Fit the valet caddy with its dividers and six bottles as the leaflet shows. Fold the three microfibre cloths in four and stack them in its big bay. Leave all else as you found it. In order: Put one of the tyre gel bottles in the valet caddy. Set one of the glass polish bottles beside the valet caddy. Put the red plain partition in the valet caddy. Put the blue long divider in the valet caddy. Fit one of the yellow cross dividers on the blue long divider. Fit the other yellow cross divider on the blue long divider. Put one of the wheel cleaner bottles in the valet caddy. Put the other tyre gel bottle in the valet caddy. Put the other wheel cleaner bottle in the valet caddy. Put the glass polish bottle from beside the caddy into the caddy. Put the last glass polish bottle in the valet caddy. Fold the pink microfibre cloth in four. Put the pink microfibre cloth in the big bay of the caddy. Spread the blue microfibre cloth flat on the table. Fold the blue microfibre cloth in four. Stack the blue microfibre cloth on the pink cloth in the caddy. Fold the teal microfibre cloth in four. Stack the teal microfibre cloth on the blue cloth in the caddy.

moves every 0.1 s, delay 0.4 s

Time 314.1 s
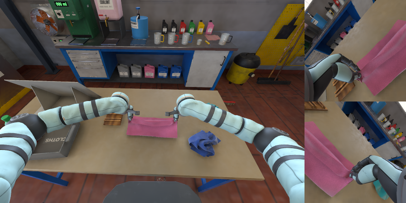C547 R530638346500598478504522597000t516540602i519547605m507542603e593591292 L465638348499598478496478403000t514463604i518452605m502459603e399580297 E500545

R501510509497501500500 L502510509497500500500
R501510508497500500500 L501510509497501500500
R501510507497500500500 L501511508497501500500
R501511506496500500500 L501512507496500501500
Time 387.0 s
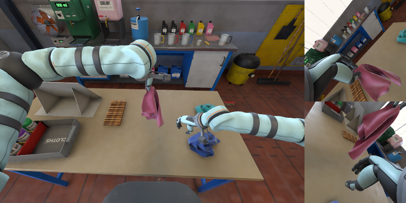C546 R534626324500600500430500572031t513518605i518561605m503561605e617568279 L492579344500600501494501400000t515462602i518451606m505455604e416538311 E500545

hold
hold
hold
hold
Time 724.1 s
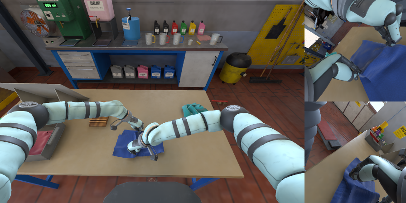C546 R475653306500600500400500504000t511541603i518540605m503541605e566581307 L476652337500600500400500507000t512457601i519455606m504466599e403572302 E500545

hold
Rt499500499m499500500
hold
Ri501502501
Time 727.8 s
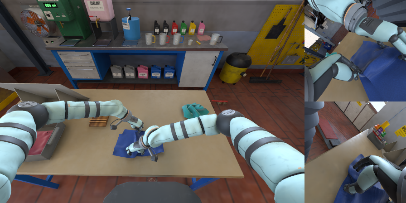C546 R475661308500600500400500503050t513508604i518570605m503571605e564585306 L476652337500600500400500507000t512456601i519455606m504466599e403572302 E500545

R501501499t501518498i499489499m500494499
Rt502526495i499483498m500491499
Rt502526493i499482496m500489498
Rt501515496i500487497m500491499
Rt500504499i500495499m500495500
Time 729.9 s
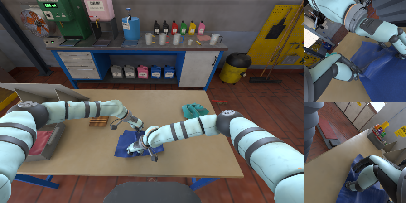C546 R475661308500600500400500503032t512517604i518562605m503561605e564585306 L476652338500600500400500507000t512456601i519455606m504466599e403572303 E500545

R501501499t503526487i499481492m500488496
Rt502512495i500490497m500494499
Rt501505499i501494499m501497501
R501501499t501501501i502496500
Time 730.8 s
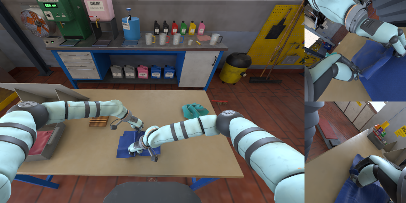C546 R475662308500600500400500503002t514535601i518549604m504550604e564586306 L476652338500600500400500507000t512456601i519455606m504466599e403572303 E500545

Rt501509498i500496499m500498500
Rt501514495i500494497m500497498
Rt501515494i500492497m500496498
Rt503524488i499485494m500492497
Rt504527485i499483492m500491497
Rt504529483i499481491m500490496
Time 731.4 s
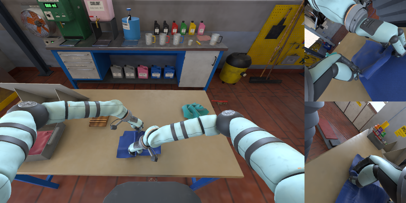C546 R475661308500600500400500503004t513533603i517548604m504549604e564586306 L476652338500600500400500507000t512456601i519455606m504466599e403572303 E500545

Rt505530482i500480490
Rt505531481m501489495
Ri499479489
hold
hold
R501501499
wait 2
R501497499 L501495499
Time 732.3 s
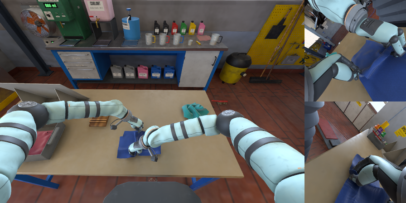C546 R475661308500600500400500503000t514535603i518548604m503547604e564585306 L476652338500600500400500507000t512456601i519455606m504466599e403572303 E500545

R501493499 L501492499500499500500
R501488498 L501489499
R501484498i498478489 L501487499500499500500
R501482498 L502486498500498500500
R501482499m501489495 L502486498
R501482499t504532481 L502486499500499501500e500487503
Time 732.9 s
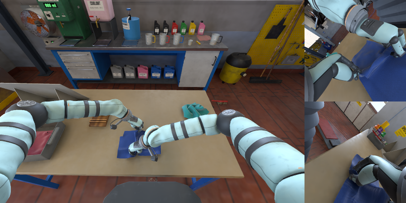C546 R475660308500600500400500503000t514535603i518548604m503547604e564585306 L476650337500600500400500506000t512456601i519455606m504466599e403571303 E500545

R501482498t504532480 L502486500e502487504
R502482499500500499500 L503486499500499500500
R502482499i498477488m500488494 L504485499
R502482498 L504486499
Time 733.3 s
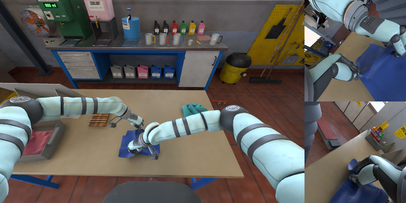C546 R475652308500600500400500503000t514535603i518548604m503547604e566580308 L476644337500600500400500504000t512456601i519455606m504466599e401565304 E500545

R503483499t504533480 L504486499500499500500
R504482499 L504486499
R504482499 L504486499
R505483499 L504486499
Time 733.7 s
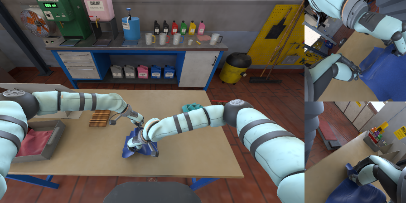C546 R476646308501600500400501503000t514535603i518548605m503547604e567576309 L477639337500600500400500503000t512456601i519455606m504466599e401561304 E500545

R505483499500499500500i498476488 L505486499
R505483499 L506486499500499500500
R506483499 L506487499
R507484499t504534479 L507487499
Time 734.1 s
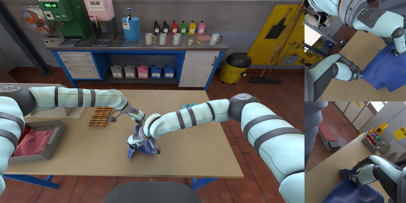C546 R477638308501600500400501503000t514535603i518548605m501545604e569570311 L479633338500600500400500502000t512456601i519455606m504466599e401558305 E500545

R508484499500499500500i499476487 L508487499
R509484499 L508488499500499500500
R510485500 L509488500
R510486499 L509488499
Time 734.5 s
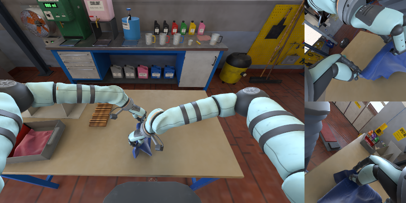C546 R479631308501600500400501502000t514534604i517548605m501545604e572565311 L481628338500600500400500501000t512456601i519455606m504466599e402554305 E500545

R511486499500499500500 L508488499e506491503
R510487499 L507490499
R508489499 L506491499500499500500
R506491499 L505492499
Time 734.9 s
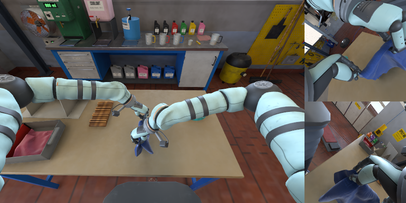C546 R483625308500600500400500501000t514535604i517548605m501545604e576559311 L484623338500600500400500500000t512456601i519455606m504466599e404551306 E500545

R504493499 L504494499
R502496499
R501498499
hold
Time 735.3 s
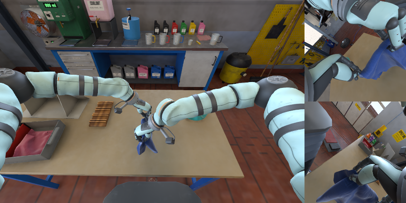C546 R487620308500600500400500500000t514535604i517548605m501545604e580554310 L487619338500600500400500500000t512456601i519455606m504466599e406547307 E500545

L500498499
hold
hold
hold
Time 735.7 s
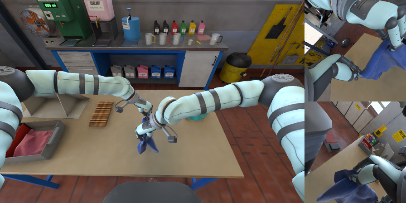C546 R488618308500600500400500500000t514535604i517548605m501545604e581553310 L488618338500600500400500500000t512456601i519455606m504466599e406546308 E500545

hold
hold
R499498498
hold
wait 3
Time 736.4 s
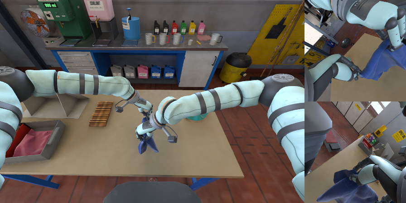C546 R488618308500600500400500500000t514535604i517548605m501545604e581553310 L488617338500600500400500500000t512456601i519455606m504466599e406546308 E500545

hold
hold
hold
hold
hold
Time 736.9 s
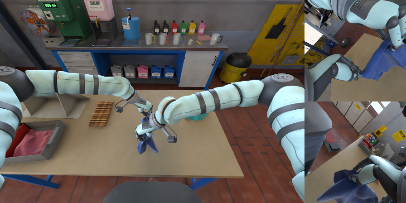C546 R488618308500600500400500500000t514535604i517548605m501545604e581553310 L488617338500600500400500500000t512456601i519455606m504466599e406546308 E500545

R502497499500499500500 L502497500
R504495499 L503496501500499500500
R505493500500499500500 L504494501
R507492501500498500500 L505493501500499500500
R507492501500498500500 L505492502500498500500
R507492500500498500500 L504492502
R505493500 L503494501501499500500
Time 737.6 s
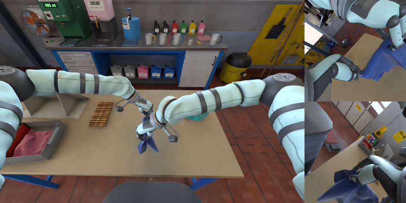C546 R489617308500600500400500499000t514535604i517548605m501545604e582552310 L489617339500600500400500499000t512456601i519455606m504466599e407546308 E500545

R503496500 L502496501
R502498499 L501497500
hold
hold
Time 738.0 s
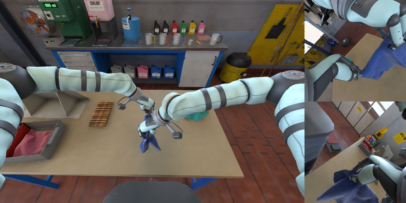C546 R492614309500600500400500497000t514535604i517548605m501545604e585549309 L491614340500600500400500497000t512456601i519455606m504466599e408544308 E500545

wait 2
B500503500
B500510500
B500519500
B500528500
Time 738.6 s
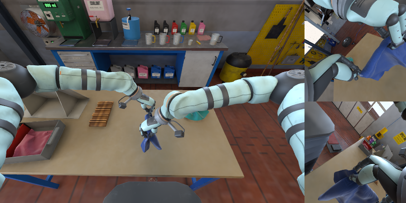C546 R493614309500600500400500496000t514535604i517548605m501545604e586549308 L492613340500600500400500497000t512455601i519455606m504466599e409544308 E500545

B500536500
B500543500
B500550500
B500556500
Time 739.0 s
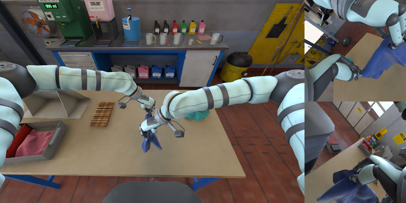C546 R492614309500600500400500496000t514535604i517548605m501545604e583549308 L491613340499600500400499497000t512455601i519455606m504466599e406544308 E500545

B499561500
B499564500
R498498498 B500566500
B500568500
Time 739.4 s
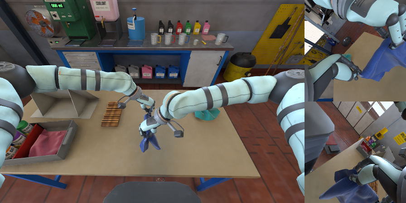C546 R492614309500600500400500496000t514535604i517548605m501545604e581549308 L491613340500600500400500497000t512455601i519455606m504466599e405544308 E500545

B500568500
B500566500
B500564500
B500561500
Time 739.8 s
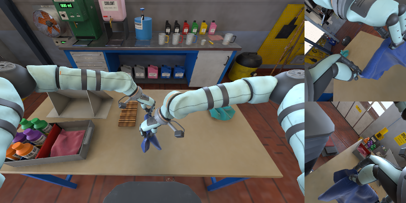C546 R493613310500600500400500496000t514535604i517548605m501545604e585549309 L491613340500600500400500497000t512455601i519455606m504466599e408544309 E500545

B500556500
B499550500
B499544500
B500536500
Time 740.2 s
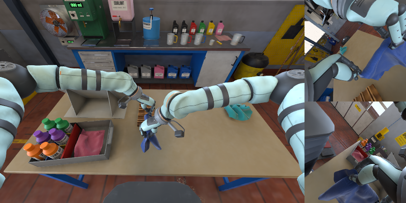C546 R493613309501600500400501496000t514535604i517548605m501545604e583549308 L492613340500600500400500497000t512455601i519455606m504466599e406544308 E500545

B500528500
B500519500
B500510499
hold
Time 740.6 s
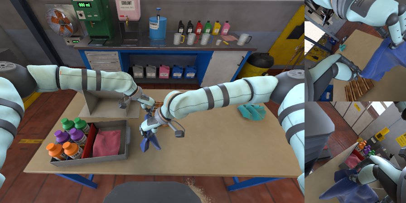C546 R494613309501600500400501496000t514535604i517548605m501545604e586549308 L492613340500600500400500497000t512455601i519455606m504466599e409544309 E500545

hold
hold
hold
hold
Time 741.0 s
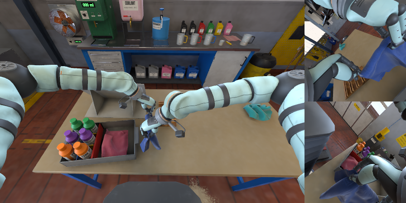C546 R494613309501600500400501496000t514535604i517548605m501545604e588549308 L493613340500600500400500497000t512455601i519455606m504466599e411544309 E500545

hold
hold
hold
hold
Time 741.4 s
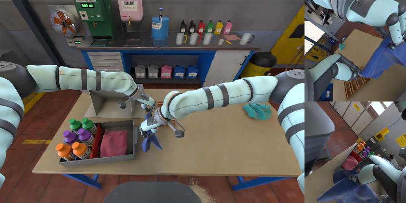C546 R493613309500600500400500496000t514535604i517548605m501545604e585549308 L491613340500600500400500497000t512455601i519455606m504466599e408544309 E500545

hold
hold
hold
hold
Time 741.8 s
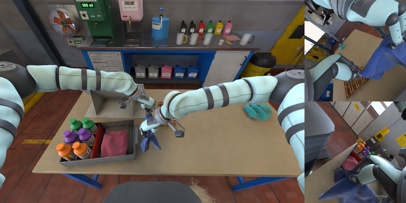C546 R493613309500600500400500496000t514535604i517548605m501545604e586549308 L492613340500600500400500497000t512455601i519455606m504466599e409544308 E500545

hold
hold
hold
R500499499
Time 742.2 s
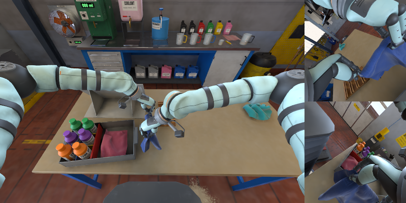C546 R493613309500600500400500496000t514535604i517548605m501545604e585549308 L492613340500600500400500497000t512455601i519455606m504466599e409544308 E500545

R497501500 L497501500
R495504502500499500500 L494504502500499500500
R492506504500498500500 L491506504500498500500
R490507505500498500500 L489507505500498500500
R490508505500498500500 L488508505500497500500
R489509505501498500500 L488508504
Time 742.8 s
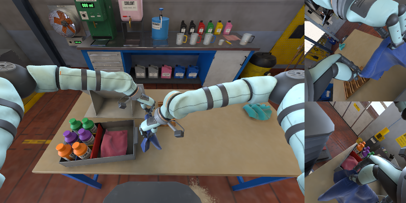C546 R492614310500600500400500496000t514535604i517548605m501545604e585549309 L491614340500600500400500497000t512455601i519455606m504466599e408544308 E500545

R487508504501498500500 L487507504501498500500
R486506502 L486507503500498501500
R485505500500499501500 L486506501500499502500
R485504498 L485504499500499502500
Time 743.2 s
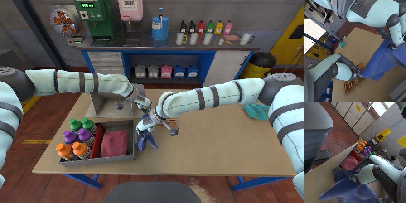C546 R488618312500600499400500493000t514535604i517548605m501545604e581552310 L487617343500600500400500493000t512455601i519455606m504466599e406547307 E500545

R485503497 L484503498500499503500
R484502497 L484503498500500503500
R484502497 L484503498500500503500
R485502498 L484502498500500503500e495497497
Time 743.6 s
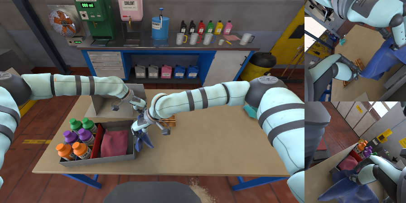C546 R482621314500600500400500491000t514535604i517548605m501545604e575556312 L480621345499600500400499491000t512455601i519455606m504466599e403549306 E500545

R485503497 L485503497500500503500
R485504497501500499500 L485503497500500503500
R485504497 L485504497499500504500
R485504497 L486505498499500504500
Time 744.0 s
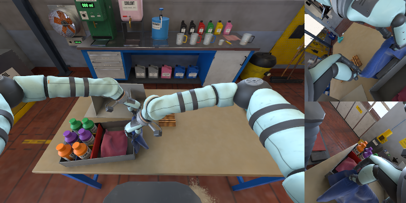C546 R475623313500600500400500490000t514535604i517548605m501545604e568558313 L473623344495600500401495490000t512455601i519455606m504466599e399549304 E500545

R485505497500500500500 L486505498500500504500
R486505497 L486505498500500505500
R486505497501500499500 L486506497500500505500
R486505497 L486506497500500504500
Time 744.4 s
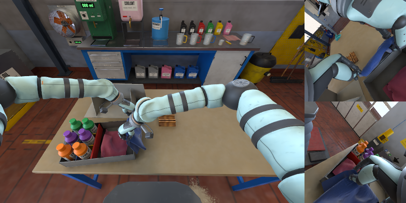C546 R468626313501600500400501490000t514535604i517548605m501545604e560560314 L466625343490599499401490490000t512455601i519455606m504466599e396548302 E500545

R486505497 L486505498500500504500
R486506497500500499500 L486505498500500504500
R486506498 L487507497500500504500
R487507498 L487508498499500504500
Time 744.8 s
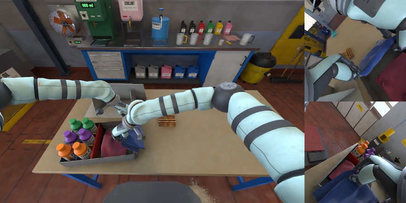C546 R461629312502600500400502490000t514535604i517548605m501545604e553562314 L459629343483599499402483490000t512455601i519455606m504466599e394548301 E500545

R488508497501500499500 L487508498499500505500e501501501
R488508497 L488508498500500505500e500499500
R488508498501500499500 L489509498500500504500e501503501
R489509498 L489509498500499504500e500503500
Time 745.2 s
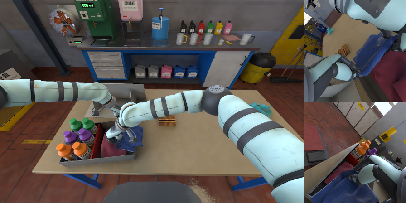C546 R454633311504600500401504490000t514535604i517548605m501545604e544566312 L451633342477597498403477491000t512455601i519455606m504466599e393549299 E500545

R490508497500500499500 L490508498500499504500t506476483e500504500
R491507497 L492507498500500503500e501505501
R493505498 L494505499500501502500e502502501
R496503498501500500500 L496503499500500502500e502501501
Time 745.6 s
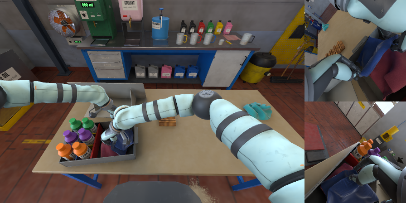C546 R448637311505600501401506490000t514535604i517548605m501545604e537569310 L445637341471596497405470491000t512454600i519456606m504466599e393549299 E500545

R499500498 L499501499
hold
R501498499500500500500
hold
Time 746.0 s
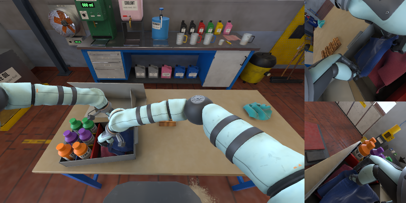C546 R444641310507600500401507490000t514535604i517548605m501545604e532571308 L441641341467594497406467491000t512454600i519456606m504466599e393550299 E500545

hold
R499499498500500501500 L498499499501500501500
R497499497500500502500 L496499498
R495499497500500503500 L495499498500500502500
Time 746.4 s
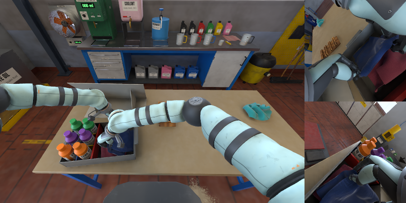C546 R443641311507600501401507490000t514535604i517548605m501545604e532571308 L441641341466594496406466491000t512453600i519456606m504466599e393550300 E500545

R494500497500501503500 L494500498500500503500
R494500497500501503500 L493500498500500503500
R494500497500500504500 L493500498500500503500
R494500498500500504500 L493500498500500503500
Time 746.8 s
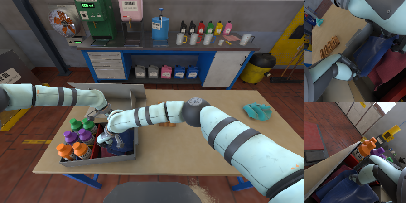C546 R442641310505600500401505490000t514535604i517548605m501545604e532572307 L440641341465594497407465491000t512453600i519456606m504466599e392550299 E500545

R493500498500500504500 L492500498500501503500
R494502497500500504500 L493501498500500503500
R495504497500500504500 L494503498500500503500
R496505497500500504500 L496505499500500502500
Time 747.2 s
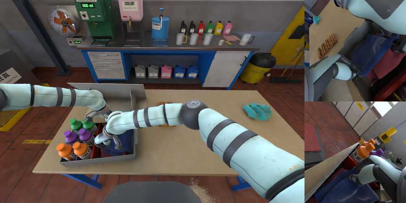C546 R439642310500600500400500490000t514535604i517548605m501545604e530575306 L436642340461592497408461491000t511453600i519456606m504466599e392550299 E500545

R498506497500500503500 L498506499500500502500
R499507498500500503500 L499507499500500502500
R500507498500500503500m504489494 L499507499
R500507498500500502500 L500507498500500501500
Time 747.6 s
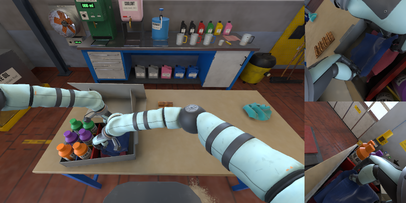C546 R436644309495600500401495490000t514535604i517548605m501545604e530578304 L433644340458590496410457491000t511453600i519456606m504466599e392550299 E500545

R501508498500500502500m502488494 L500507499500500502500
R502508498t504534479 L501507499
R502507498500500502500 L501507499
R502506499 L501507499
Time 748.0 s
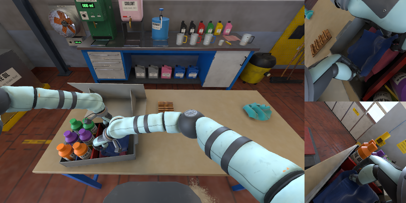C546 R434648309490599499401490490000t514535604i517548605m504546605e530583302 L431648339455589496411455491000t511453600i519456606m504466599e393553299 E500545

R502506499 L501506499500500501500
R501504498500500501500 L501504499
R501502498 L501502499
hold
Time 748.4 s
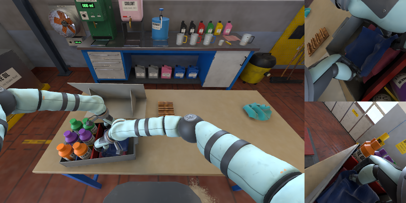C546 R434651309487599499401487490000t514535604i517548605m503546605e530586300 L431652339454589496412454491000t511453600i519457606m504466599e394555300 E500545

hold
hold
R503494499500500499500 L503494500
R505488499500501498500 L505488500501500498500
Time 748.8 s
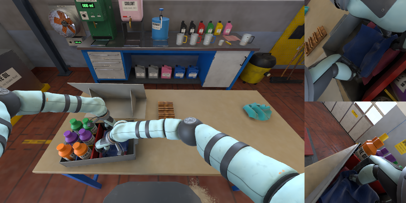C546 R434654309486599499401486490000t514535604i517548605m502546605e530588299 L431654339453588495412453491000t511452600i519457606m504466599e395556301 E500545

R507484499500500497500e504484511 L506483500501500497500
R508481499500500497500 L507480500501500496500
R508479499500500497500 L508479500500500496500
R509478499500500497500 L509478501500501495500e497489498
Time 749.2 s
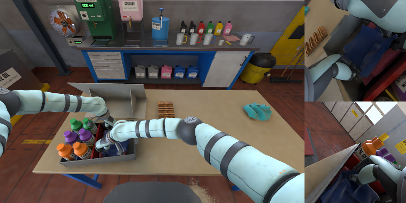C546 R435652309487599499401487491000t514535604i517548605m502546605e530587300 L432652340454589496412454491000t511452600i519457606m504466599e395556301 E500545

R510479499500500497500 L510478500501501494500
R511479499500500497500 L510478500501500494500
R511479499 L511478500501500494500
R511480499500500498500 L511479500500500493500
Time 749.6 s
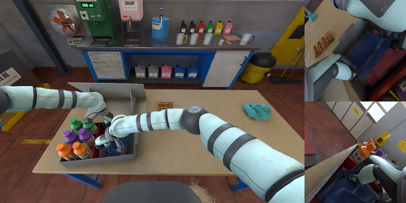C546 R439643309493600499401493491000t514535604i517548605m502546605e534577306 L436643340461592497409460491000t511452600i519457606m504466599e392550299 E500545

R512480499500500497500 L511479500500500493500
R512480500 L511479500501500494500
R512480499500500498500 L512479501501500494500t506482487i497517489
R513480499 L513480500500500494500
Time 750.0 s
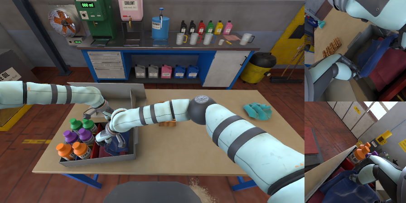C546 R443634309496600499400496491000t514535604i517548605m502546605e537570310 L440634340470595498405469491000t511452599i519458605m504466599e389547297 E500545

R514481500 L513480500500500495500
R515482500 L514481500500500495500i498516490
R515482500500500499500 L515482500500500495500
R515482500 L514482500501500496500
